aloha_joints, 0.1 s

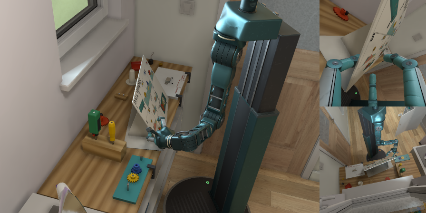R joints -43 -6 114 -64 -99 159, 333 -38 918, -1 -96 -29, -92 -11 37, 60, tips 0 -38 153, 34 19 152, -33 19 153. Torso joints 677. Base. Camera 692 1079 1927, -24 -76 -60, -96 26 6
[-0.746, -0.111, 1.983, -1.112, -1.726, 2.774, 0.41, 0.000, -0.038, 0.153, 0.034, 0.019, 0.152, -0.033, 0.019, 0.153, 0.677, 0.000, 0.000, 0.000]

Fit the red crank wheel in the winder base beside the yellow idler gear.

[-0.840, -0.162, 2.035, -1.115, -1.778, 2.784, 0.41, 0.000, -0.038, 0.152, 0.033, 0.019, 0.152, -0.034, 0.019, 0.153, 0.677, 0.000, 0.000, 0.000]
